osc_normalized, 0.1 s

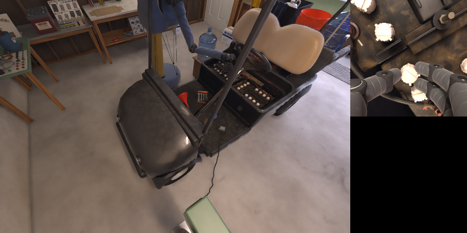R 463 -919 550, 0 1 -100, 84 -54 -1, 21, tips 0 -23 176, 15 20 178, -15 20 178. Base. Camera -934 -1977 1822, 29 51 -81, 87 -50 0

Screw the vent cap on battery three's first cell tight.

[0.070, -0.072, 0.001, -0.001, -0.004, 0.181, 0.92, 0.000, 0.009, -0.007, 0.000, -0.007, -0.003, 0.000, 0.000, 0.000, 0.000, 0.000, 0.000]
